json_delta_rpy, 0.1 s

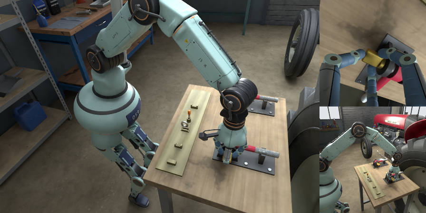R 525 -191 64, 1 -1 -100, 1 100 -1, 30, tips 0 -25 146, 20 9 146, -21 9 147. Base. Camera 520 -659 671, -33 68 -65, 93 36 -9

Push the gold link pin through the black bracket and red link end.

{"arm": {"grip": 0.10, "thumb": {"thumb_x": 0.0, "thumb_y": 2.5, "thumb_z": -0.7}, "index": {"index_x": -3.1, "index_y": -1.9, "index_z": -1.4}, "middle": {"middle_x": 2.0, "middle_y": -1.7, "middle_z": -1.5}}}
